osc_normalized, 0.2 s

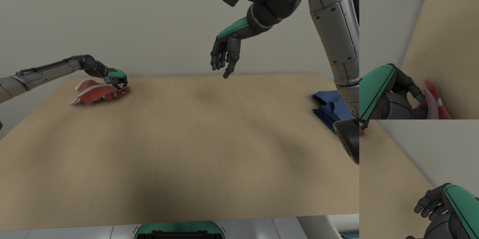R 546 -127 1022, 0 1 -100, 94 34 0, 40, tips 15 19 124, 21 74 125, 4 74 125, -12 75 122, -27 77 109. L 751 316 816, 19 18 -96, -80 60 -5, 0, tips 16 -39 123, 18 -55 124, 7 -45 63, -10 -43 56, -22 -42 51. Base. Head 0 35. Camera 189 0 1196, 66 0 -75, 0 -100 0

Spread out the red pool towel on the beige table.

[0.000, 0.000, 0.000, 0.000, 0.000, 0.000, 0.17, 0.000, 0.000, 0.000, 0.000, 0.000, 0.000, 0.000, 0.000, 0.000, 0.000, 0.000, 0.000, 0.000, 0.000, 0.000, 0.001, -0.002, 0.057, -0.028, -0.001, 0.014, 1.00, -0.004, -0.006, 0.000, 0.000, 0.000, 0.000, 0.000, 0.000, 0.000, 0.000, 0.000, 0.000, 0.000, 0.000, 0.000, 0.000, 0.000, 0.000, 0.000, 0.000]
